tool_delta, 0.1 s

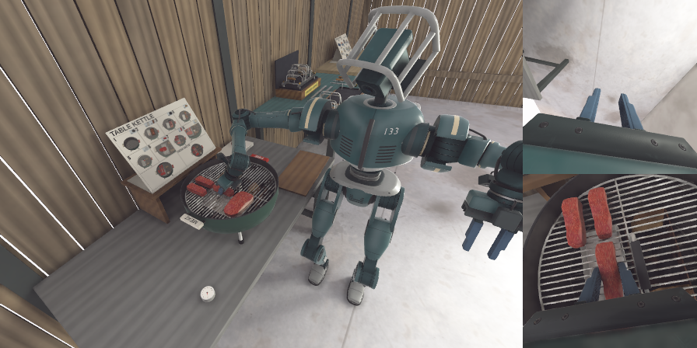R -204 641 743, -44 85 29, 54 -1 84, 32. L 450 476 306, -16 95 -26, 84 -1 -53, 34. Base. Camera 856, -4 61 79, 100 7 0

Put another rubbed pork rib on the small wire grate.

R497500505500500500494 L500500500 B500500500
